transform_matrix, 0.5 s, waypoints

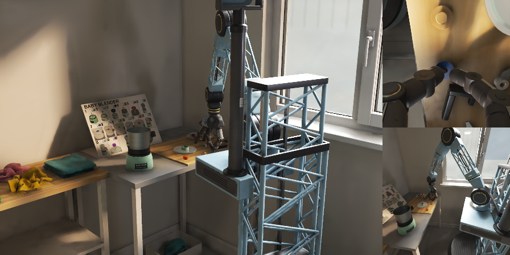R 600 -142 43, 0 0 -100, 99 16 0, 6, tips 0 -15 175, 30 110 168, 0 14 177, -30 111 168. Base. Camera -1301 1128 776, 83 -49 -27, -51 -86 0
matrix: -0.160 0.987 0.000 0.600 0.987 0.160 -0.001 -0.142 0.000 -0.001 -1.000 0.043; gripper: 0.006; thumb: 0.000 -0.015 0.175; index: 0.030 0.110 0.168; middle: 0.000 0.014 0.177; ring: -0.030 0.111 0.168
base: 0.000 0.000 0.000

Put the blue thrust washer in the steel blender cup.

matrix: -0.191 0.982 0.000 0.601 0.982 0.191 -0.001 -0.140 -0.001 0.000 -1.000 0.113; gripper: 0.000; thumb: 0.000 -0.011 0.174; index: 0.030 0.101 0.173; middle: 0.000 0.009 0.175; ring: -0.030 0.102 0.174
